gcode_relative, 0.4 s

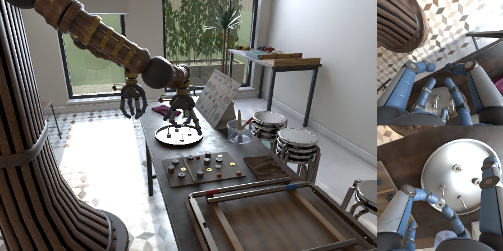R 624 103 92, -1 -1 -100, 85 52 -1, 19, tips 0 -20 162, 131 0 170, 0 19 162, -122 0 174. L 397 290 109, 0 0 -100, -26 97 0, 40, tips 0 30 179, 30 0 179, 0 -30 179, -30 0 179. Base. Camera 307 -1192 685, 24 88 -40, 97 -26 1

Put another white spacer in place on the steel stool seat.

T1 G91 G1 X0.3 Y6.8 Z-9.1 A0.2 B-0.1 C-1.1 S4.5
T2 G91 G1 X-0.2 Y-0.4 Z0.2
